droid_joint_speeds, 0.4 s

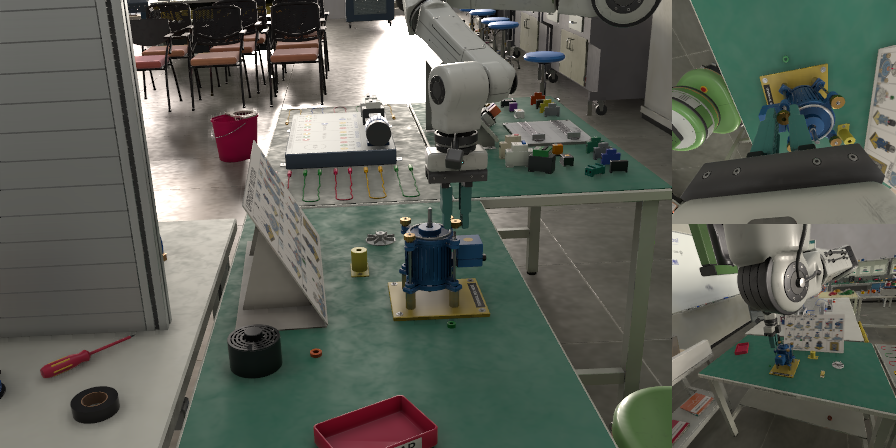R joints 26 96 -117 136 74 -66 -157, 661 183 907, 0 0 -100, 100 -1 0, 18. Torso joints 447. Base. Camera 866 1382 1369, 0 -93 -36, -100 2 -5

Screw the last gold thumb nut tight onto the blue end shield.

[-0.02, -0.08, -0.09, -0.05, -0.11, 0.02, 0.01, 1.00, 0.000, 0.000, 0.000, 0.000]
